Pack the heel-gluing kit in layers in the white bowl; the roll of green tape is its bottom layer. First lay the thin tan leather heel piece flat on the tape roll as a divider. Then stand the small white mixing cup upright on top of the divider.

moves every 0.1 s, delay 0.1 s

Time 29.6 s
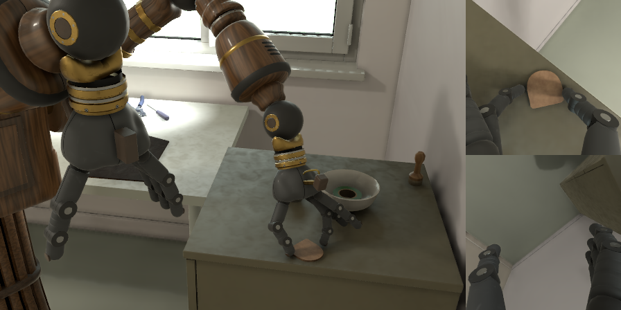C528 R468590368500600500574500567126t500425645i523574647m500574647r477574647e395561402 L537650436520589458409501459055t500537645i523397629m500465647r477397629e480545510

L500500500t500488500m500511500
Lt500495500m500501500
Lt500499500m500502499
Lt500496499i500502502m500508498r500502502
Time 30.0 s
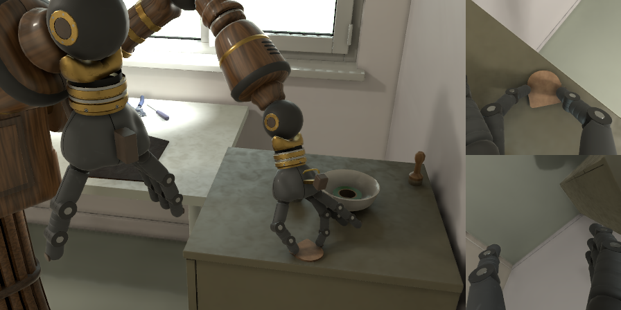C528 R468590368500600500574500567126t500425645i523574647m500574647r477574647e395561402 L537649436520588458409501459038t500528645i523397629m500473647r477397629e480545510

Lt500493498i500506505m500513497r500506505
R500500500
Li500506505m500512497r500506505
L500500500i500506505r500506505
Li500507505r500507505
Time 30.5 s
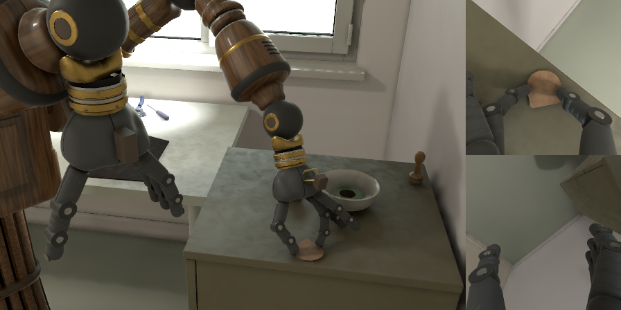C528 R468590368500600500574500567126t500425645i523574647m500574647r477574647e395561402 L537649436520588458409502459037t500529645i523403634m500473647r477403634e480545510

Lt500494498i500507505m500510497r500507505
Lt500495499i500504502r500504502
Lt500496499i500503502m500508498r500503502
L499499500m500507498
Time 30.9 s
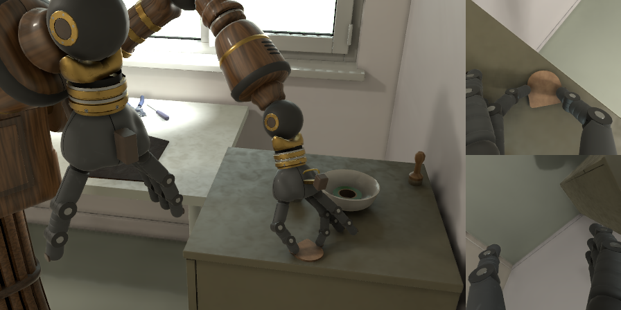C528 R468590368500600500574500567126t500425645i523574647m500574647r477574647e395561402 L537649436520589458409501459037t500529645i523411639m500473647r477411639e480545510

L499498500t500497499
L500493500i500499499r500499499
L500487501i500497498r500497498
L502478504
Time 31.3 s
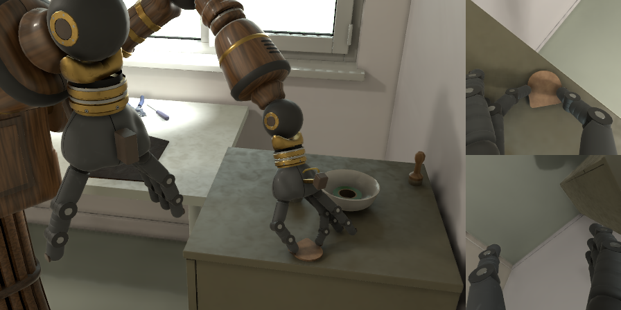C528 R468590368500600500574500567126t500425645i523574647m500574647r477574647e395561402 L537648436520589458409501459037t500529645i523412640m500474647r477412640e479545511

L506471510
L514470521
L521474533
L525482540
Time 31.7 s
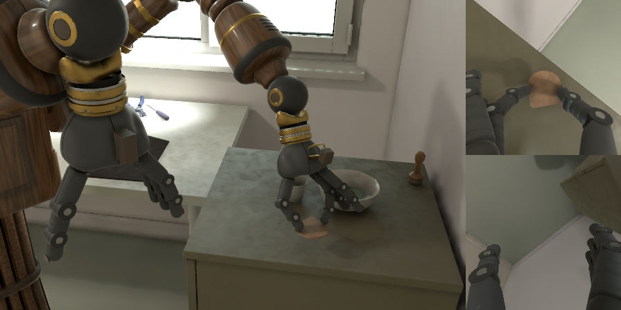C528 R467590368500600500574500567126t500425645i523574647m500574647r477574647e395561402 L541637441521588458409502459037t500529645i523409638m500474647r477409638e478542519

L527490543
L528496544t500494499m500508498
R499499500 L528498544i500501501m500509498r500501501
L526500541t500493499i500502501m500510498r500502501
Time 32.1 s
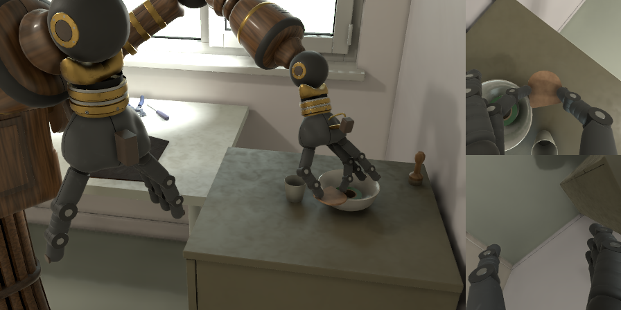C528 R467590368500600500574500567126t500425645i523574647m500574647r477574647e394560403 L552632459520588458409501459037t500529645i523409638m500474647r477409638e480550537

R501501500 L524504537i500503502m500511497r500503502
L518504527
L511502517i500503502m500510497r500503502
L505499508t500494499i500502501m500508498r500502501
